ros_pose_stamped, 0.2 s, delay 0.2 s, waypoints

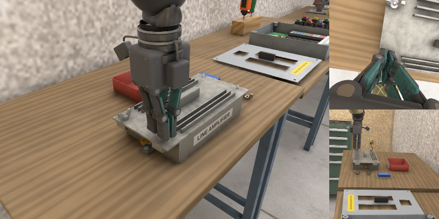R 663 -63 91, 0 0 -100, -33 -94 0, 3. Camera 466 253 352, 44 -73 -52, -86 -51 -1
pose: {position: {x: 0.6625, y: -0.0627, z: 0.0906}, orientation: {x: -0.986, y: 0.166, z: -0.001, w: 0.002}}
gripper: {position: 0.0032}

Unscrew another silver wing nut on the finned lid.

pose: {position: {x: 0.6629, y: -0.0628, z: 0.0910}, orientation: {x: -0.988, y: 0.151, z: 0.000, w: -0.002}}
gripper: {position: 0.0000}
